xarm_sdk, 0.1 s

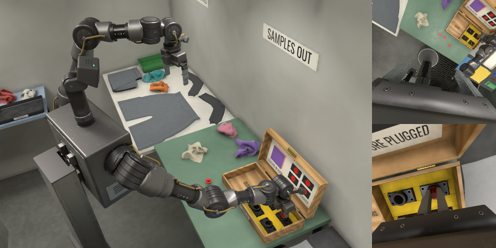R 632 -512 62, 17 -6 -98, -32 -95 0, 14. L 456 -38 680, 0 0 -100, 0 -100 0, 110. Base. Camera -250 -1035 1376, 47 64 -61, 76 -64 -9
right.set_servo_cartesian([631.6, -511.5, 61.5, -180.0, -10.1, -18.6])
right.set_gripper_position(110)
left.set_servo_cartesian([455.8, -37.5, 680.4, -180.0, 0.0, 0.0])
left.set_gripper_position(850)
base.move(0.0, 0.0, 0.0)

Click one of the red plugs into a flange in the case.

right.set_servo_cartesian([631.9, -511.6, 55.7, -180.0, -10.1, -18.6])
right.set_gripper_position(0)
left.set_servo_cartesian([455.9, -37.4, 680.4, -180.0, 0.0, 0.0])
